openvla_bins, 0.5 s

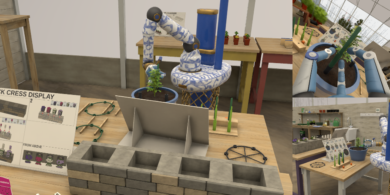R 61 -119 1687, 19 38 -91, -98 3 -20, 36, tips 0 -26 147, 22 13 146, -22 13 146. Base. Camera 769, 0 -92 -39

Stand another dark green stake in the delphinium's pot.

124 106 144 128 128 128 64 128 128 128 128 128 128 128 128 128 128 128 128
